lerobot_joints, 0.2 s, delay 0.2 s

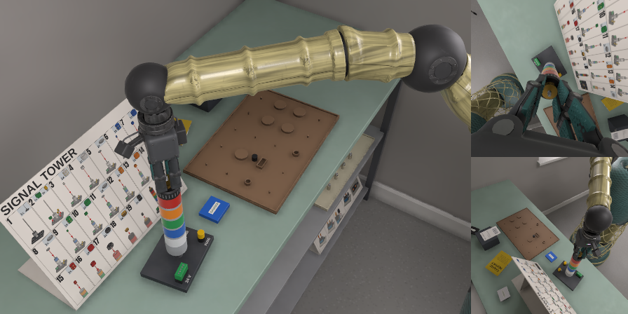R joints 135 -17 38 52 -16 -84 168, 807 250 304, -1 -1 -100, 79 -61 0, 24. Torso joints 518. Base. Camera 307 757 1122, 37 -57 -74, -84 -54 0
{"j1.pos": 135.4, "j2.pos": -16.6, "j3.pos": 38.2, "j4.pos": 52.2, "j5.pos": -16.2, "j6.pos": -84.0, "j7.pos": 167.8, "grip.pos": 21, "t1.pos": 518.2, "forward.pos": 0.0, "left.pos": 0.0, "turn_left.pos": 0.0}

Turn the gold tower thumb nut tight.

{"j1.pos": 135.4, "j2.pos": -16.6, "j3.pos": 38.2, "j4.pos": 52.4, "j5.pos": -16.2, "j6.pos": -83.8, "j7.pos": 167.9, "grip.pos": 30, "t1.pos": 518.1, "forward.pos": 0.0, "left.pos": 0.1, "turn_left.pos": 0.0}
